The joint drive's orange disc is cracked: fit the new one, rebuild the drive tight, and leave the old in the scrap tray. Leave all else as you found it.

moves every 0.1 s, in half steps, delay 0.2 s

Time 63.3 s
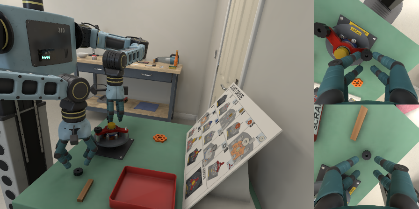C520 R452588365500600500407500462033t519475631i519525631m481524631r481476631e407512306 L468575416500600500462500592021t519519631i519482631m481486629r481515630e481512491

L475498514500338500500t500481492i500530485m500515492r500485492
L473498507500336500500t500482493i500529486m500514493
L472496503500336500500t500483493i500528487m500513493r500486493
L474498497500336500500t500484494i500526488m500511494r500488494
L475498491500336500500t500485494i500524489m500510495r500490495
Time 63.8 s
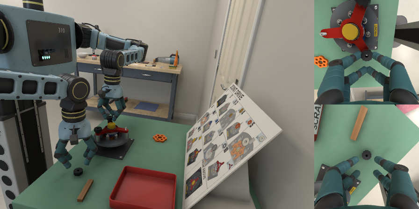C520 R452588365500600500407500462033t519475631i519525631m481524631r481476631e407512306 L465575419500600500401500514019t519518630i519483631m481495626r481506626e480516493

L479498486500336500500t500486495i500522490m500508496r500491496
L482498483500336500500t500487495i500521491m500507497r500492496
L487498480500336500500t500488496i500520492m500506497r500494497
L494498478501336498500i500519493m500505498
L498498477501336498500t500489497i500518493m500504498r500495498
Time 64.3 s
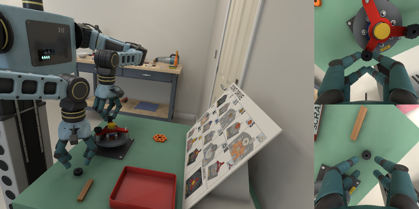C520 R451588365500600500407500462033t519475631i519525631m481524631r481476631e407512306 L460575417499600500443500418019t518518630i519483631m481495626r481507627e479521491

L501498480501352498500t500491498i500513496m500503499r500496499
L502498492498434499500t500497499i500505498m500501499r500499499
L498498508498530499500t500501500i500499500m500499500r500501500
L497498520500610500500t500503500i500497500m500497500r500503500
L497498526500648500500t500504499i500496499m500496500r500504500
